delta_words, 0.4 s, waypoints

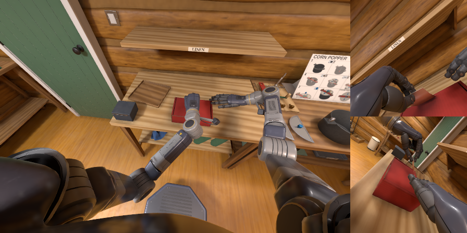R 301 558 466, -30 95 10, -90 -32 30, 28, tips 56 104 75, 26 140 101, 4 153 102, -18 145 97, -40 123 85. L 108 483 471, 8 71 69, -3 70 -71, 0, tips 15 -40 124, 24 -52 126, 7 -53 124, -10 -42 57, -22 -41 52. Base. Head 8 53. Camera 636, 0 80 60, 100 0 0

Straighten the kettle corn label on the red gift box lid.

R left 37 down 13 away 10 tipaway 1 ccw 2 open 1t500500500i500504495m500499500r500500500l500500500 L left 3 down 36 near 22 tipaway 0t500495498i499502498m500502499r500500500l501501501 E499500
